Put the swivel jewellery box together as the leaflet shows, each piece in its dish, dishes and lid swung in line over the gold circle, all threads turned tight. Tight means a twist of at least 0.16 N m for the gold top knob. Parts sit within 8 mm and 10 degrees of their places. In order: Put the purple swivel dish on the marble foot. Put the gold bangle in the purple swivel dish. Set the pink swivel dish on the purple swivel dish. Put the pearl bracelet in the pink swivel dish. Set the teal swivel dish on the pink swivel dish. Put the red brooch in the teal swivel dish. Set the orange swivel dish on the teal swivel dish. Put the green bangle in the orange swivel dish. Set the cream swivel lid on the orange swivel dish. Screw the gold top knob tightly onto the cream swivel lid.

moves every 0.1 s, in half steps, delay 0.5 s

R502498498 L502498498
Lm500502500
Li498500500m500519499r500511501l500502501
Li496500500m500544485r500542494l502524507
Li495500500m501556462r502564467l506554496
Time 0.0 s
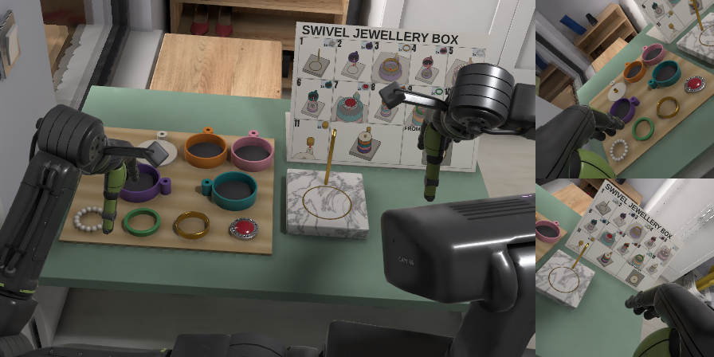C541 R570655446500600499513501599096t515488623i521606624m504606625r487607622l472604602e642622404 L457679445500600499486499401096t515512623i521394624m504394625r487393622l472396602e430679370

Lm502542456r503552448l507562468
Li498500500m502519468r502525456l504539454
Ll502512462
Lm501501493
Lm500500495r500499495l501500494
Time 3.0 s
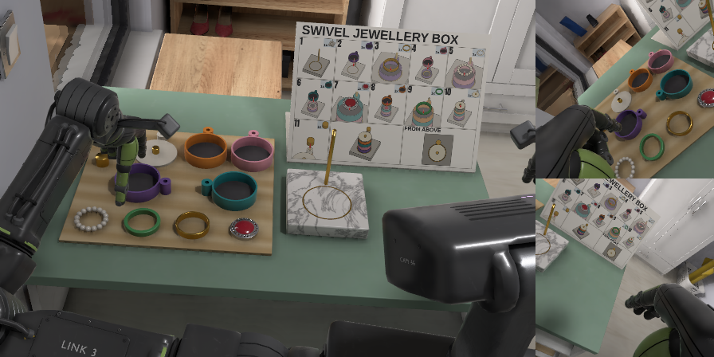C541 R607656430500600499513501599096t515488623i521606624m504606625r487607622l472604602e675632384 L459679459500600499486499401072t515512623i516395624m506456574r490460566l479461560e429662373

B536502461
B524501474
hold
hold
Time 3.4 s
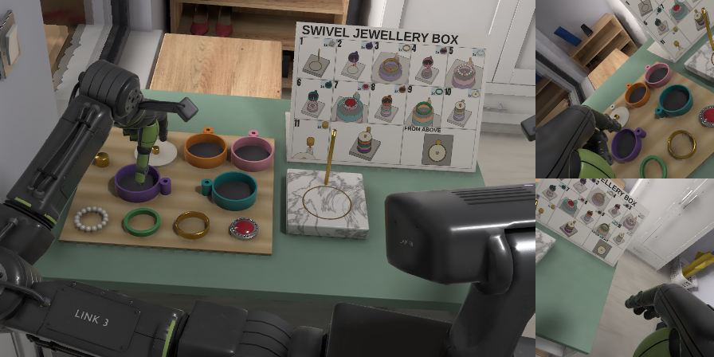C541 R614655434500600500520500598096t515488623i521606624m504606625r487607622l472604602e677632385 L468678475501600500479500402072t515512623i516395624m506456574r490460566l479461560e432662387

hold
hold
hold
hold
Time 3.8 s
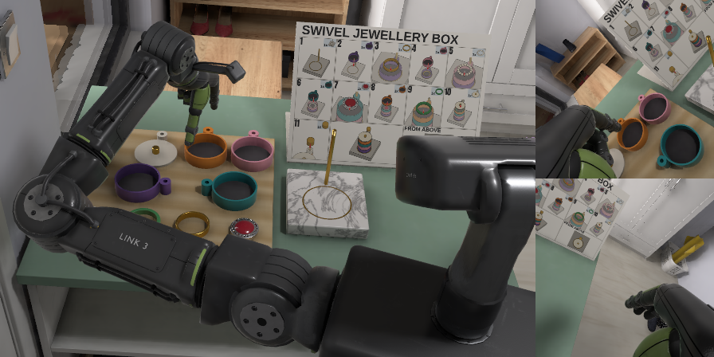C541 R626656444500600499530501596096t515488623i521606624m504606625r487607622l472604602e683632386 L485679500500600498469498405072t515512623i516394624m506456574r490460566l479461560e440662417

hold
hold
hold
hold
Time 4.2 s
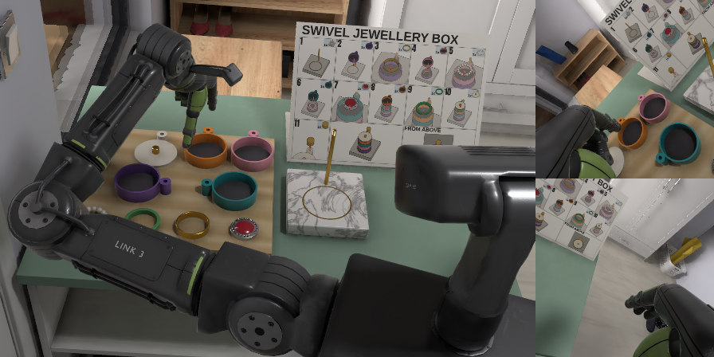C541 R625655442500600500529500596096t515488623i521606624m504606625r487607622l472604602e683632386 L484678496500600499469499405072t515512623i516395624m506456574r490460566l479461560e440662417

hold
L504502501500504500500
L506508503498510502500
L505514507496518501500
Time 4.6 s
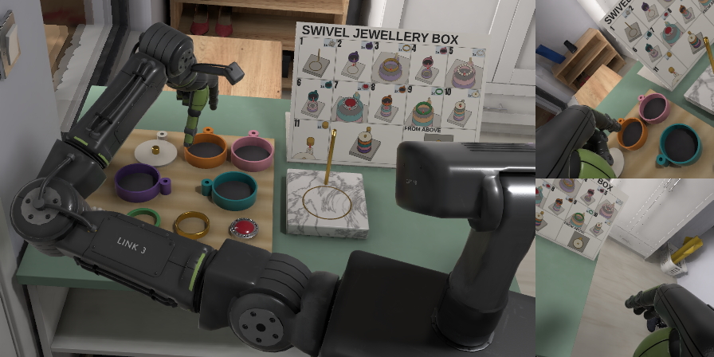C541 R625656442500600499529501596096t515488623i521606624m504606625r487607622l472604602e683632386 L484678497500600499469499405072t515512623i516395624m506456574r490460566l479461560e440662417

L502520513496524499500e502482500
L495526515498524500500e501478496
L489524516500524500500e502476498
L482522517502522498500e502478498
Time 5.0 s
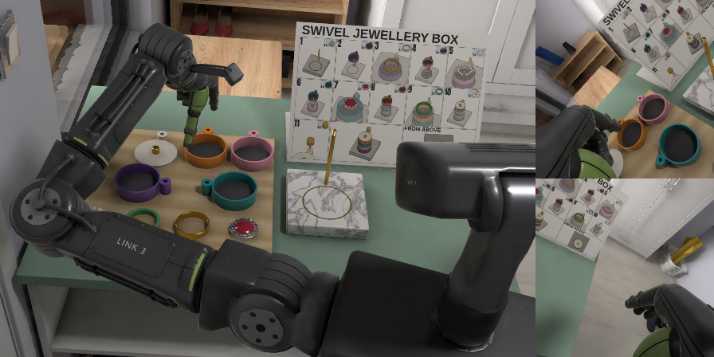C541 R625656443500600499529501596096t515488623i521606624m504606625r487607622l472604602e683632386 L484679497500600499467499406072t515512623i516395624m506456574r490460566l479461560e440662417

L477518516504516499500e501482496
L475512514506512499500e501486496
L480508510506508499500e501488496
L487502506e500492498
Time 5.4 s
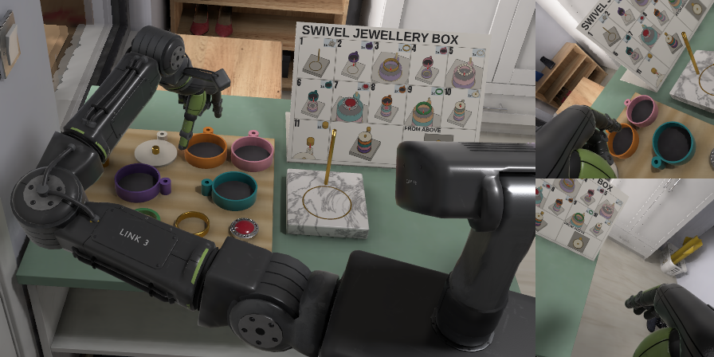C541 R625656443500600499529501596096t515488623i521606624m504606625r487607622l472604602e683632386 L484685501499600496451496413072t515512623i516395624m506456574r490460566l479461560e440658417

hold
hold
L502500498
hold
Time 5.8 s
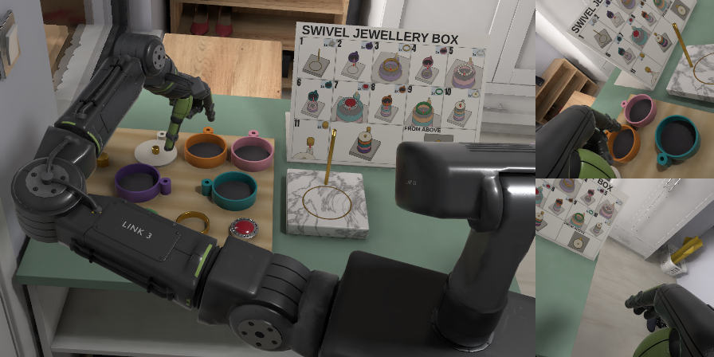C541 R625656443500600499529501596096t515488623i521606624m504606625r487607622l472604602e683632386 L478689504500600499441499419072t515512623i516395624m506456574r490460566l479461560e441653416

hold
hold
L485504501500502502500
L468514508
L448528517500504500500
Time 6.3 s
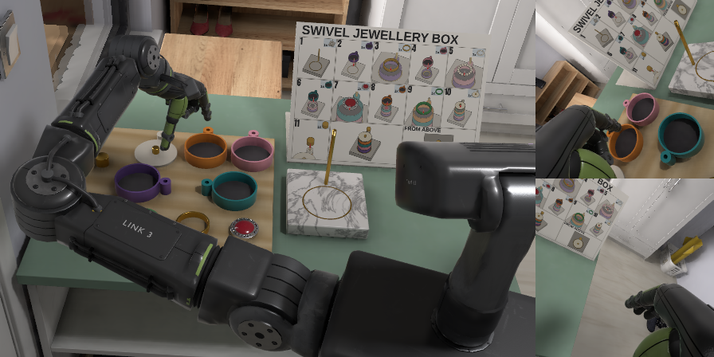C541 R625656443500600500529501596096t515488623i521606624m504606625r487607622l472604602e683632386 L477689505500600500440500420072t515512623i516395624m506456574r490460566l479461560e441652416

L431538521500506500500
L422548524500506500500
L422554526502506500500
L430558523502506502500
L446558518502506502500
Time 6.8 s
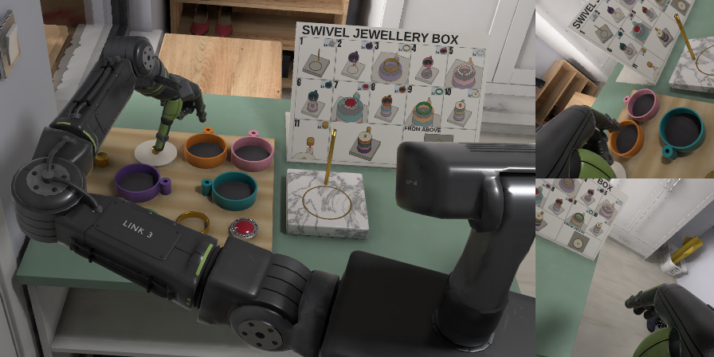C541 R625656442500600500529501596096t515488623i521606624m504606625r487607622l472604602e683632386 L474691506500600500440500420072t515512623i516395624m506456574r490460566l479461560e441653416

L469548510
L489536504
L498518500
hold
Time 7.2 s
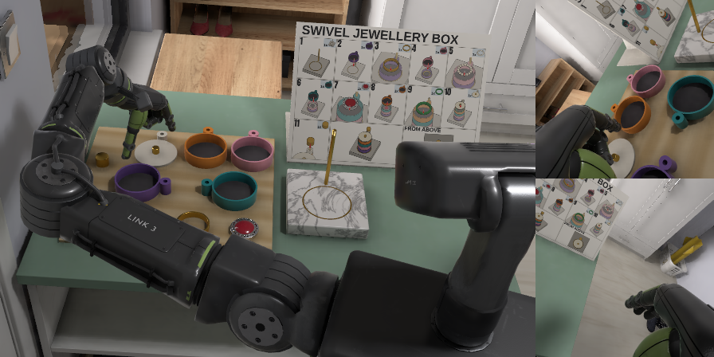C541 R625656443500600500529500596096t515488623i521606624m504606625r487607622l472604602e683632386 L457702511501600500436500423072t515512623i516395624m506456574r490460566l479461560e442654420

hold
hold
L511508496
L517522497
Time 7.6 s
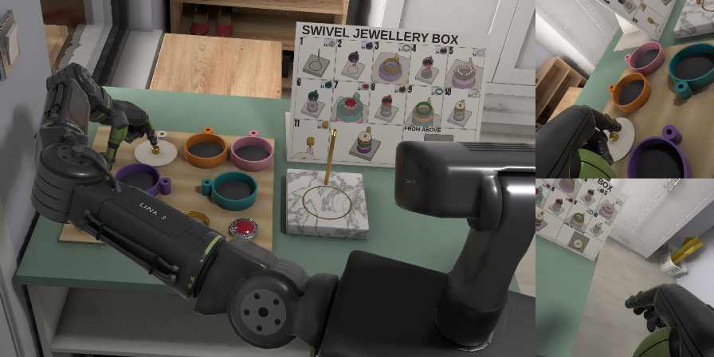C541 R625656443500600499529501596096t515488623i521606624m504606625r487607622l472604602e683632386 L449713514500600500434500425072t515512623i516395624m506456574r490460566l479461560e445654426

L515536499
L509544498
L504544499
L502538498500500500500
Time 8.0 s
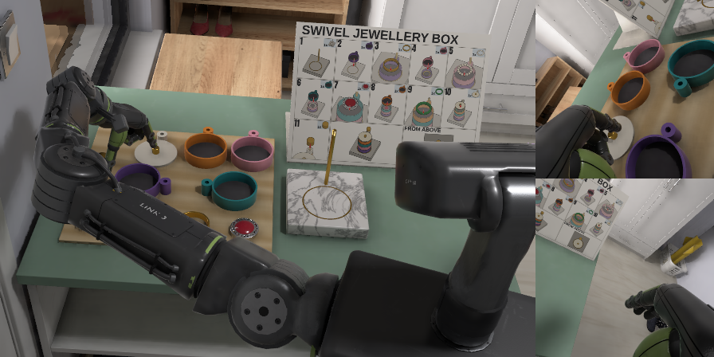C541 R625656443500600499529501596096t515488623i521606624m504606625r487607622l472604602e684632386 L449714514500600501434500425072t515512623i516395624m506456574r490460566l479461560e445654426

L502528498
L500518498
L500508498
hold
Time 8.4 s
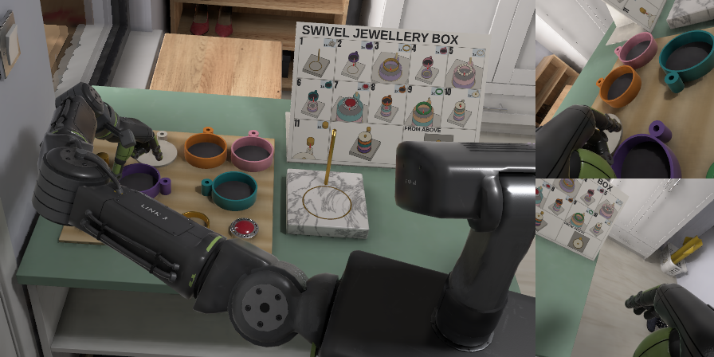C541 R625656443500600499529501596096t515488623i521606624m504606625r487607622l472604602e683632386 L451723514500600500434500424072t515512623i516395624m506456574r490460566l479461560e445656426

hold
Lt500495501i500505501
Lt500488501i500511501
Lt500492501i500508501
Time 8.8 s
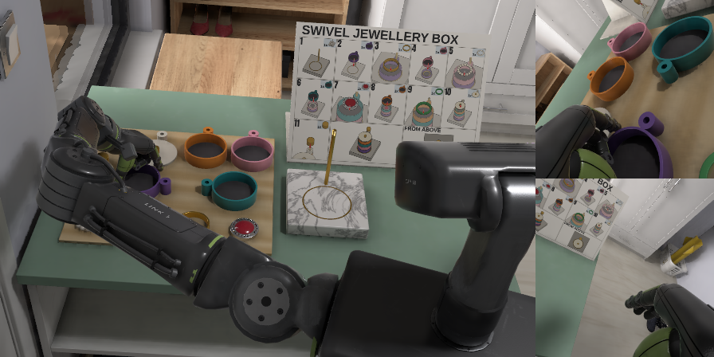C541 R625656443500600499529501596096t515488623i521606624m504606625r487607622l472604602e683632386 L451730514500600500434500424072t515512623i516395624m506456574r490460566l479461560e446657428

Lt500498501i500503501
Lt500486503i500515503m500500499r500499499l500500499
Lt501470502i501530502m500500497r500500497l501500497
Lt502456499i502542498
Li502542498m500500497r500500497l501499497
Lm500500497r500500497l501499497
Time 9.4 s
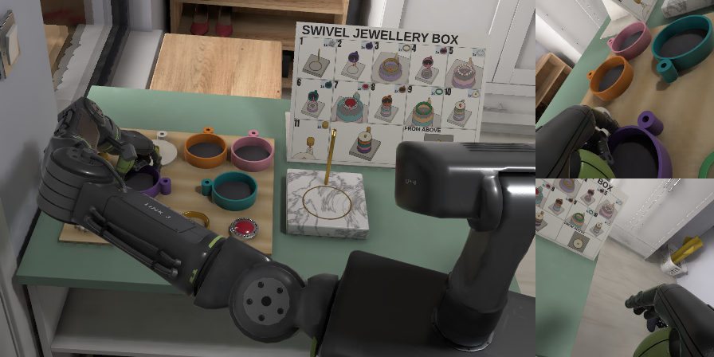C541 R625656443500600499529501596096t515488623i521606624m504606625r487607622l472604602e683632386 L451730514500600500435500424061t515505624i516402625m506456574r490460566l479461560e446657428

Lm500500497
Lm500500497r500500497l500500498
L502496498
L500480498t501460498m500500497r500499497l500500498
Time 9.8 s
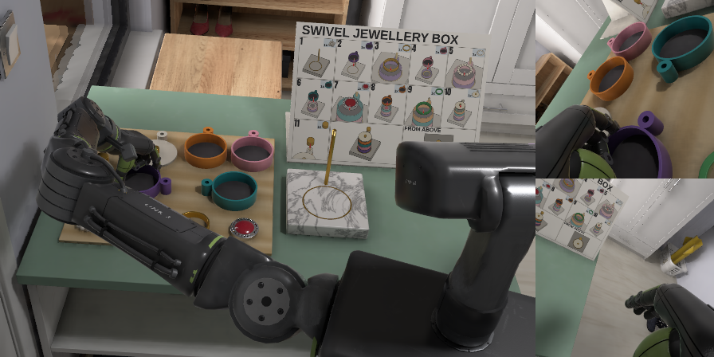C541 R625656442500600499529501596096t515488623i521606624m504606625r487607622l472604602e683632386 L451730514500600500435500424058t515503625i515403626m506456572r490460564l479461557e446657428

L502462498
L505440497500496500500m500500497r500499498l500499498
L510422492500492500500
L521412488500486500500
L532410484500478500500m500499498r500499499l500499499e478526457
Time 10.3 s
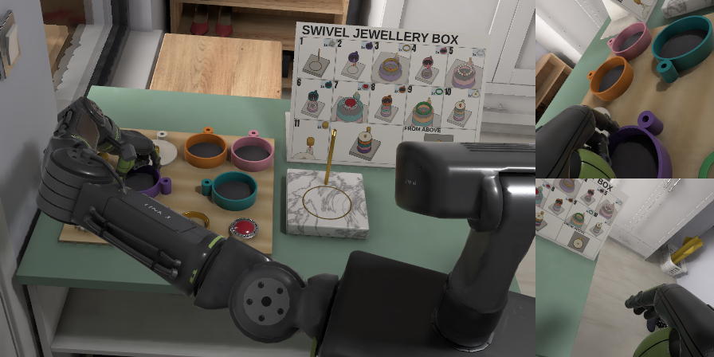C541 R625656443500600499529501596096t515488623i521606624m504606625r487607622l472604602e683632386 L451730514500600500434500424058t516503625i515403626m506456568r490460560l479460554e446657428

L543416480500472500500e480554466
L551424477500468500500
L553436478500468500500r499499499
L551448479500470500500
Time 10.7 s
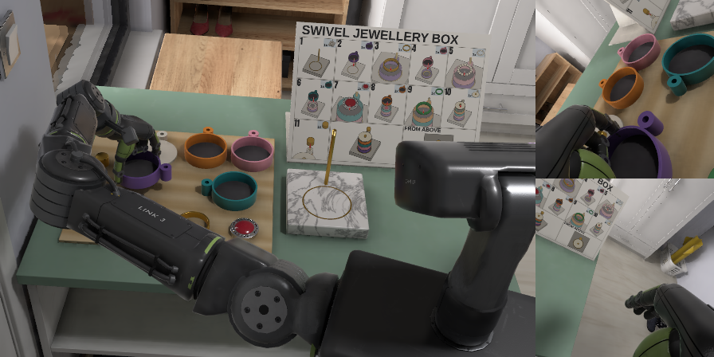C541 R625656443500600499529501596096t515488623i521606624m504606625r487607622l472604602e683632386 L452718514500600500437500423058t515503625i515404626m506456564r490459557l478459552e444656424

L540466481500478500500
L529478485500488500500
L516488491498494500500
hold
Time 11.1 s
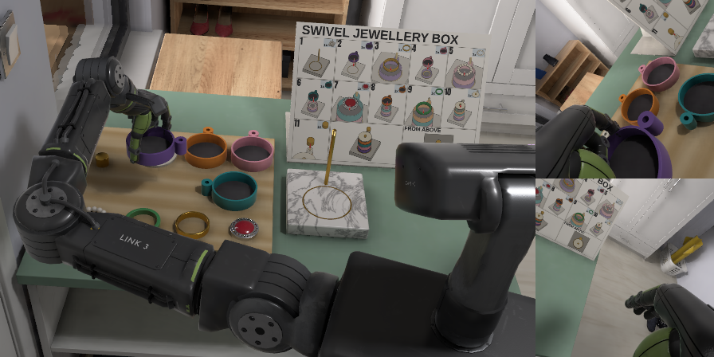C541 R625656442500600499529501596096t515488623i521606624m504606625r487607622l472604602e683632386 L461701510500600500453500412058t515503625i515404626m506455563r490458557l478458551e440666417

hold
hold
hold
hold
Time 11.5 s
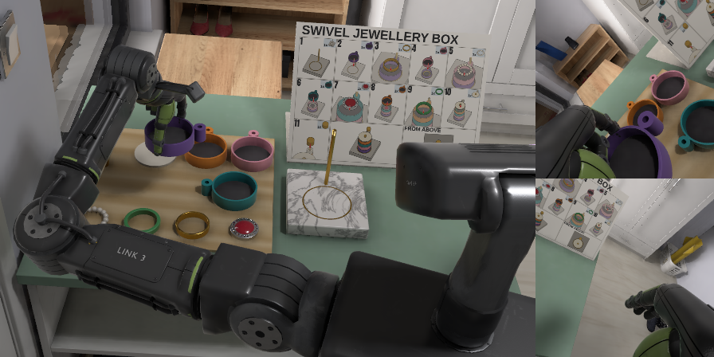C541 R625656442500600499529501596096t515488623i521606624m504606625r487607622l472604602e683632386 L470693507499600500468500405058t515503625i515404626m506455563r490458556l478458551e440670417

L502498498
L504498499
L507498497
L507498497500498498500
L509500498e502514502
L511500498502498500500e502514502
L513500498500496500500e502512502
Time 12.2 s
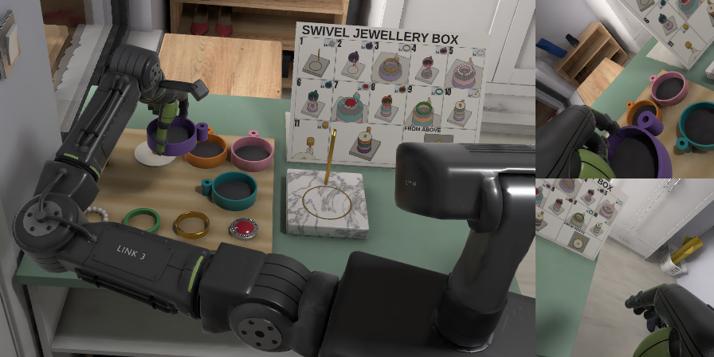C541 R625656443500600499529501596096t515488623i521606624m504606625r487607622l472604602e683632386 L470692506499600500469499405058t515503625i515404626m506455563r490458556l478458551e440669417

L515502499500496500500e504510509
L522502500500494500500t500460499r500499500e501496504
L523502498500494500500e498474498
L519498497e495462493
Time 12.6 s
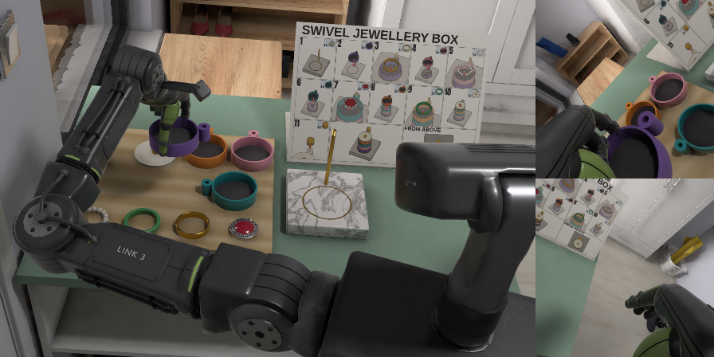C541 R625656443500600499529501596096t515488623i521606624m504606625r487607622l472604602e683632386 L472693506500600500470500404058t515503625i515404626m506455563r490458556l478458551e440671417

L512496500e497464493
L504498499500498500500e497472495
L502498498e500500498
Re498498500 L509498498500498500500e503522507
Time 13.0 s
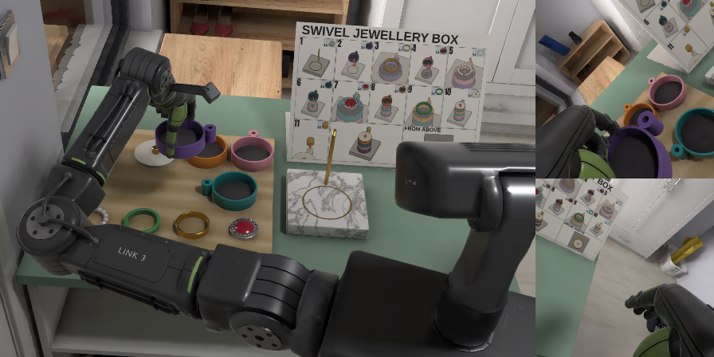C541 R625656443500600500529500596096t515488623i521606624m504606625r487607622l472604602e683632386 L475694506500600500474500404058t515503625i515404626m506455563r490458556l478458551e440671418

L515500499500496500500t503459499e502526511
L522498500e504522513
L523498498500496500500e502514511
L521496498500494500500e502506511
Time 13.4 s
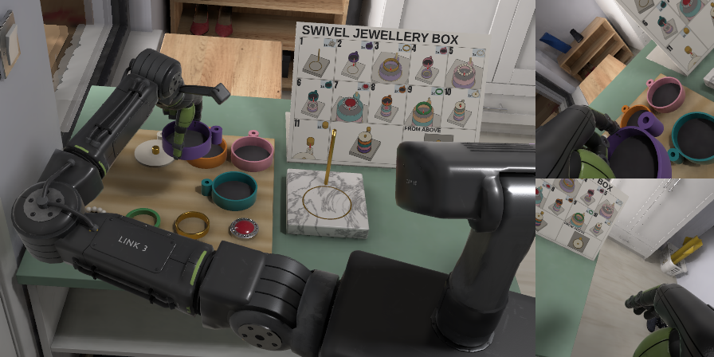C541 R625656443500600499529501596096t515488623i521606624m504606625r487607622l472604602e683632386 L477694506500600499475499403058t513503625i515404626m506455563r490457556l478458551e440663417

Re498500500 L523496498500494500500e504502511
L522496500500494500500e502500511
L523494498500494500500e502498511
Re498496500 L521494498500494500500e504496509
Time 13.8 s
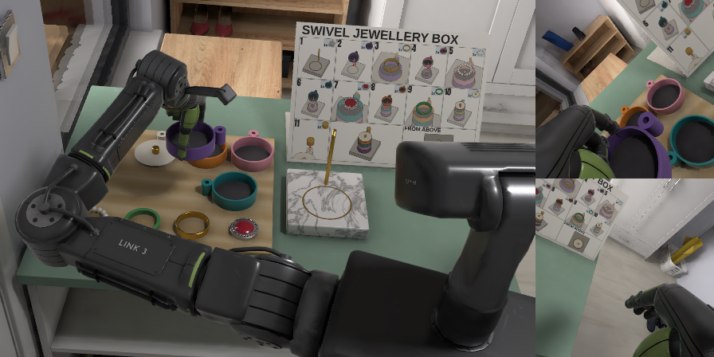C541 R625656443500600499529501596096t515488623i521606624m504606625r487607622l472604602e683632386 L480695507500600500477500403058t514503625i515404626m506455563r490457556l478458551e441668419

L521494498500494500500e504498511
Re499506504 L521492498500494500500e504494509
L519492497500494500500e502492509
L515490497502494498500e501492506
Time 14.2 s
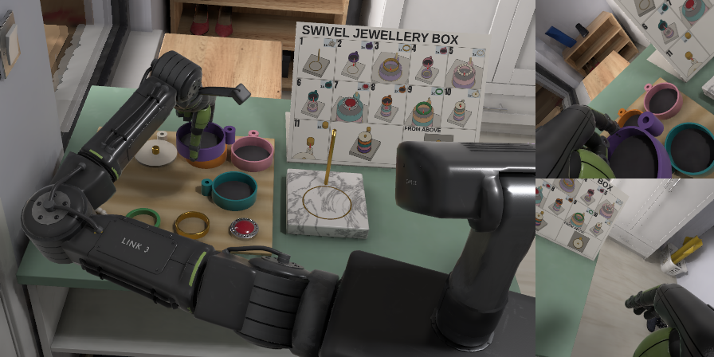C541 R625656443500600499529501596096t515488623i521606624m504606625r487607622l472604602e683632386 L485694507500600500482500402058t514503625i515404626m506455563r490457556l478458551e442669421

Re498496500 L515492497500494498500e503488505
L513490496500494500500e505490507
Re498500500 L511488496500494500500e503488507
L511490496500492500500e505488505
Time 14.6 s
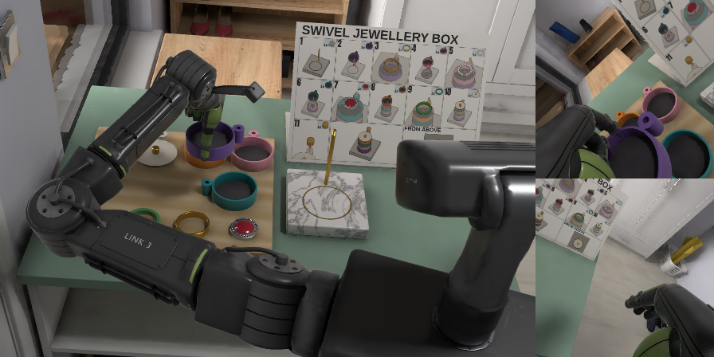C541 R625656443500600500529500596096t515488623i521606624m504606625r487607622l472604602e683632386 L489694507500600499486499401058t514503625i515404626m506455563r490457556l478458551e443667424

L509488498502492500500e503488505
Re500496500 L507490495500494500500e502488502
Re498500500 L505490495500494500500t504459499e502486500
L503490496500494500500e504486501
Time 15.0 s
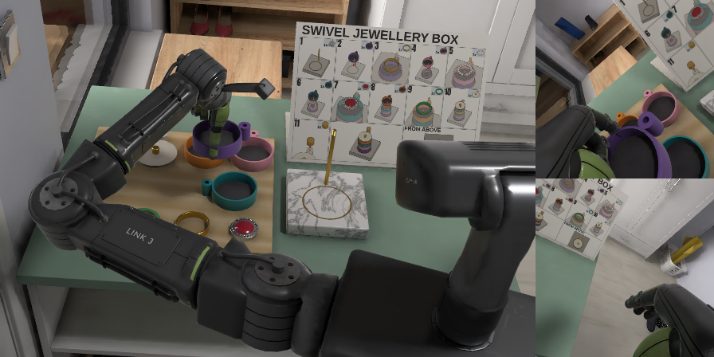C541 R625656443500600499529501596096t515488623i521606624m504606625r487607622l472604602e683632386 L492692507500600500491500400058t514503625i515404626m506455563r490457556l478458551e443665425

L503490496500494500500e502488500
L501490496500494500500e502490500
L501492496500494500500e502490500
L501492496500494500500
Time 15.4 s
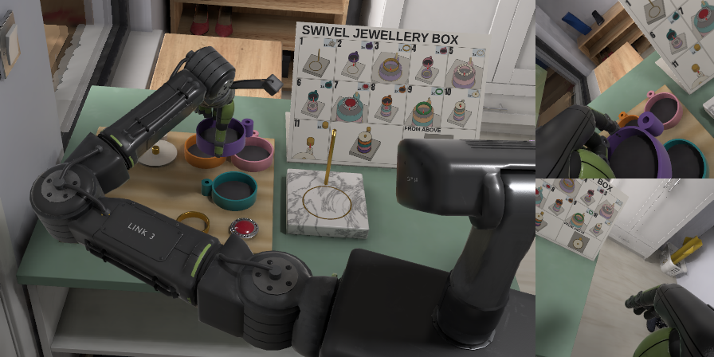C541 R625656443500600499529500596096t515488623i521606624m504606625r487607622l472604602e683631386 L494691506500600500496500400058t514503625i515404626m506455563r490457556l478458551e444663426

L501492496500496500500
L501492496502496500500
L501494496502496500500e500492498
L501494496
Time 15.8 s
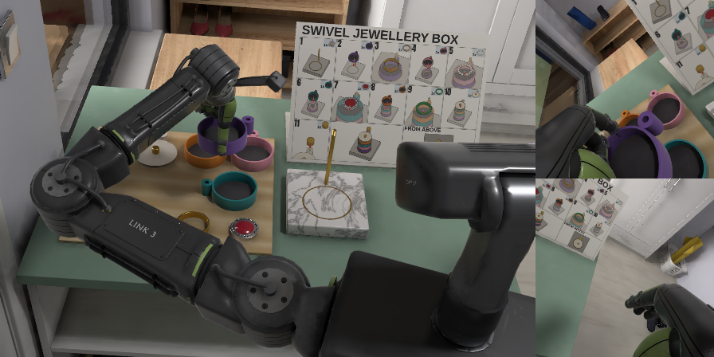C541 R625656443500600499529501596096t515488623i521606624m504606625r487607622l472604602e683632386 L494689506500600500501500400058t516503625i515404626m506455563r490457556l478458551e444660426

L500494498500498500500
Lt501459498
hold
hold
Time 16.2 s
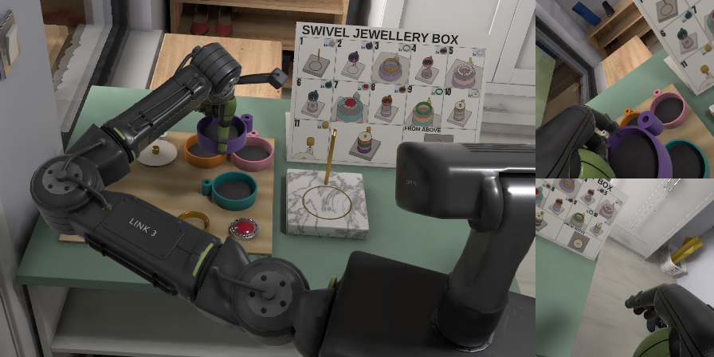C541 R625656443500600499529501596096t515488623i521606624m504606625r487607622l472604602e683632386 L494688506500600500505500400058t516503625i515404626m506455563r490457556l478458551e444659426

L522488494
L540480491
L550476493500496500500
L552478494500490500500e525466529
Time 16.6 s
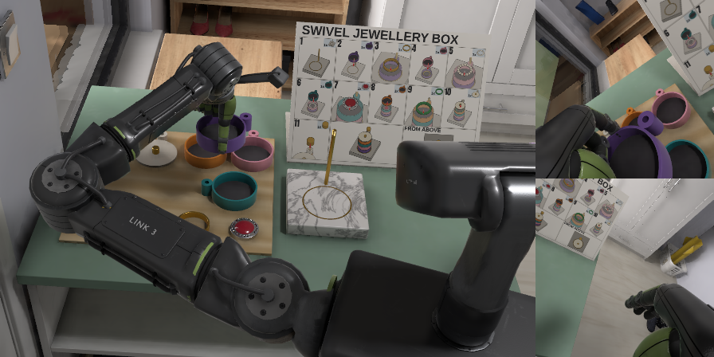C541 R625656443500600499529501596096t515488623i521606624m504606625r487607622l472604602e683631386 L493688505500600500507500400058t515503625i515404626m506455563r490457556l478458551e444658426

L552482494500482500500
L552482496500474500500
L554484496500468500500
L556486496500466500500
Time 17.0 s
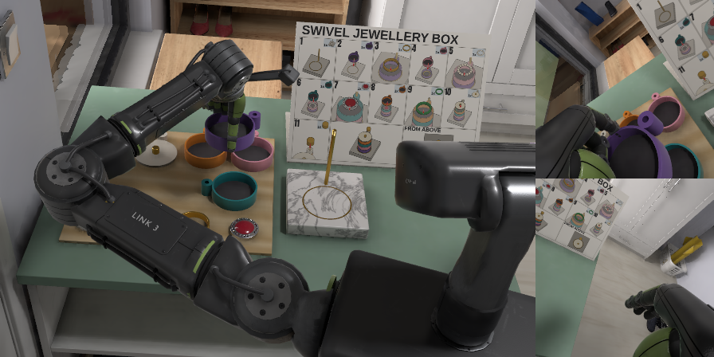C541 R625656443500600499529501596096t515488623i521606624m504606625r487607622l472604602e683631386 L500685505500600500508500400058t515503625i515403626m506455563r490457556l478458551e447655429

L556488494500466500500
L554488494500466500500
L554490496500466500500
L556492496500466500500e568466537
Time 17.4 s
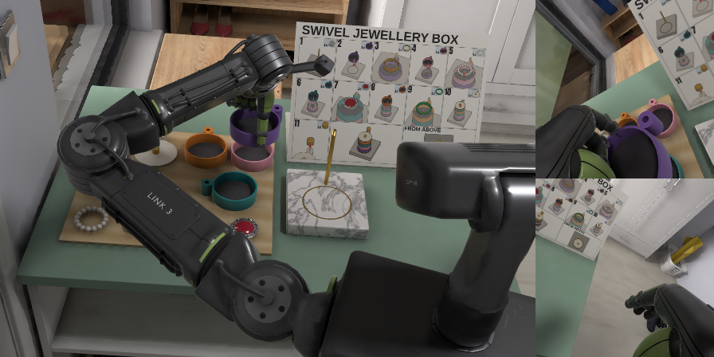C541 R625656443500600499529501596096t515488623i521606624m504606625r487607622l472604602e683632386 L510682504500600500523500403058t515503625i515403626m506455563r490457556l478458551e452649435

L556496496500466500500e569470534
L556496496500466500500e572466526
L553500498500466500500e575462521
L553502498500468498500e576464517
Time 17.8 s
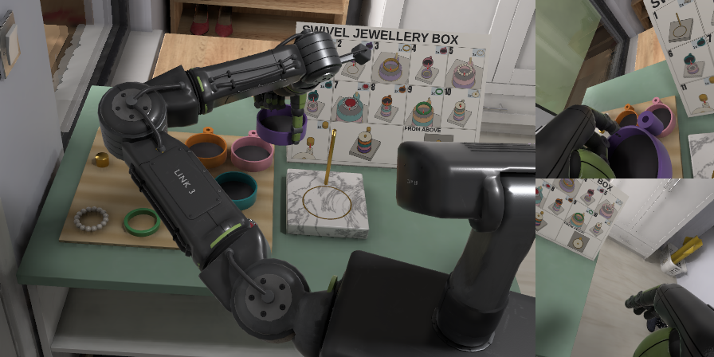C541 R625656443500600499529501596096t515488623i521606624m504606625r487607622l472604602e683632386 L522680504500600500548500412058t515503625i515403626m506455563r490457556l478458551e464641445

L552508496500476498500e571472514
L548514495500482500500e561486512
L535518497500490500500
L521518498500496500500t500460499
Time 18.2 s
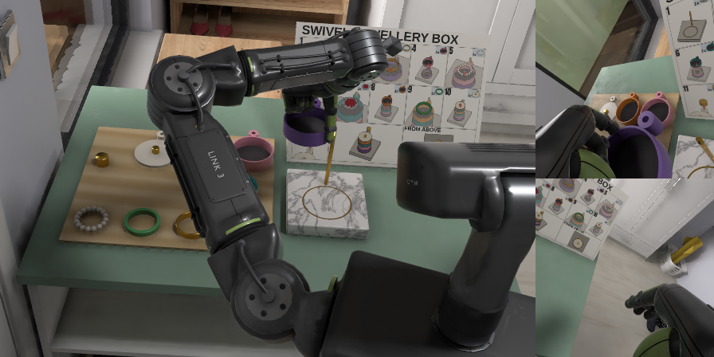C541 R625656443500600499529501596096t515488623i521606624m504606625r487607622l472604602e683632386 L534680503500600500569500428058t515503625i515403626m506455563r490457556l478458551e479634452

L507510497
L500502498
hold
hold
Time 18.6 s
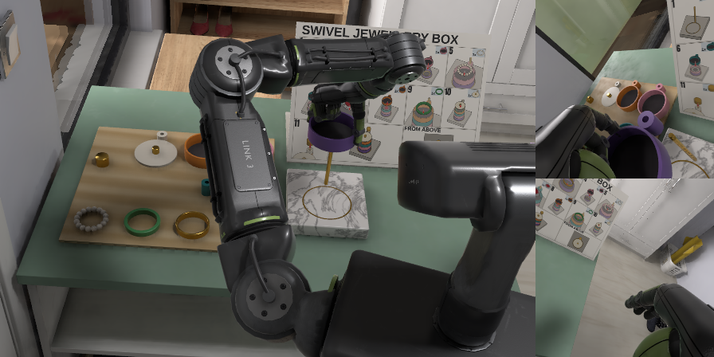C541 R625656443500600499529501596096t515488623i521606624m504606625r487607622l472604602e683631386 L545683503500600500581500441058t515503625i515403626m506455563r490457556l478458551e495628455

hold
hold
L498498500
L496498499t503459499
